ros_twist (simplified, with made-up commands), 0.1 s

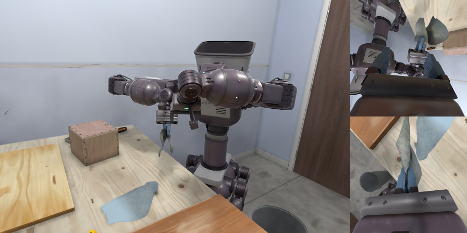R 613 -105 1016, 51 24 -83, 39 -92 -3, 3. L 674 -3 1125, -53 -28 -80, 44 -90 2, 80. Camera 1365 260 1349, -88 -38 -29, -41 91 3

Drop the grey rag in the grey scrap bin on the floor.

right_twist: {linear: {x: -0.058, y: 0.107, z: 0.003}, angular: {x: 0.10, y: -0.35, z: 0.30}}
right_gripper: {position: 0.006}
left_twist: {linear: {x: -0.005, y: -0.022, z: -0.090}, angular: {x: 0.00, y: 0.13, z: 0.09}}
left_gripper: {position: 0.080}
